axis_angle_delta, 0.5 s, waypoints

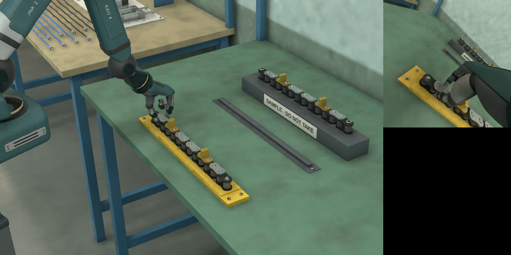R 511 -80 57, 2 4 -100, 96 -27 1, 10, tips 15 30 124, 16 64 125, 6 45 62. Base. Camera -559 -1305 950, 60 62 -50, 70 -72 -5

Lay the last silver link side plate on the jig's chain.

position: 0.0 0.0 0.2; rotation: 0.72 -0.24 0.65 0.1; gripper: 1.8; thumb: 0.0 -0.6 0.0; index: 0.0 0.6 0.0; middle: 0.0 0.0 0.0
base: 0.0 0.0 0.0
